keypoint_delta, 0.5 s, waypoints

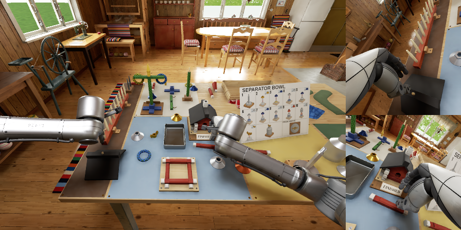R 186 533 531, -9 98 17, 19 -15 97, 27, tips 15 29 134, 25 73 135, 7 72 136, -11 43 71. L -317 494 472, 0 100 -4, 70 -3 -71, 27, tips 15 -29 134, 26 -72 136, 7 -73 135, -11 -44 71. Base. Head 0 38. Camera 647, 0 62 79, 100 0 0

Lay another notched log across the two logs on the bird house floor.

R464562512567500498564493507t500500500i500500501m500500500r500500500 L502500500503499496497500502t500501500m500500500r500501499 B500500500 E500500
